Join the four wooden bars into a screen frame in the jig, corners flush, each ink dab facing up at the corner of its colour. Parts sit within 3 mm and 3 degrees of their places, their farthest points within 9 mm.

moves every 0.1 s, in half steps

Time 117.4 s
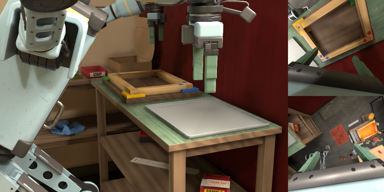C515 R531546444500600501506501400110e462491409 L513550690501600500536500593110e442525689

done
